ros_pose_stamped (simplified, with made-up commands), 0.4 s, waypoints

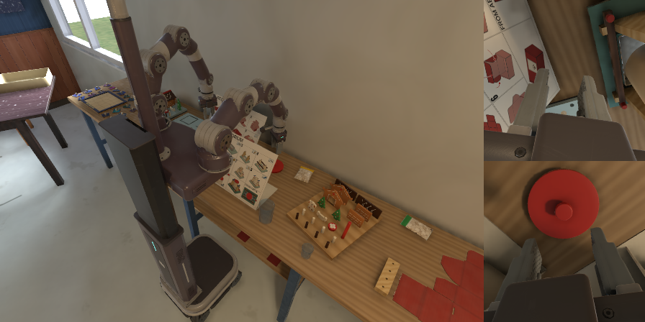R 555 -144 137, -2 -1 -100, -50 -87 1, 54. L 410 234 258, -1 0 -100, -88 48 0, 33. Base. Camera -400 -718 993, 57 50 -65, 66 -75 0
right_pose: {position: {x: 0.5549, y: -0.1441, z: 0.1366}, orientation: {x: 0.967, y: -0.256, z: -0.007, w: 0.004}}
right_gripper: {position: 0.0537}
left_pose: {position: {x: 0.4105, y: 0.2339, z: 0.2579}, orientation: {x: 0.512, y: -0.859, z: 0.000, w: 0.004}}
left_gripper: {position: 0.0327}
base: {forward: 0.0000, left: 0.0000, turn_left: 0.000}

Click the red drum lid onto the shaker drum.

right_pose: {position: {x: 0.5548, y: -0.1428, z: 0.0850}, orientation: {x: 0.967, y: -0.256, z: -0.003, w: 0.001}}
left_pose: {position: {x: 0.4105, y: 0.2332, z: 0.2579}, orientation: {x: 0.512, y: -0.859, z: 0.000, w: 0.005}}
base: {forward: 0.0001, left: -0.0001, turn_left: 0.000}
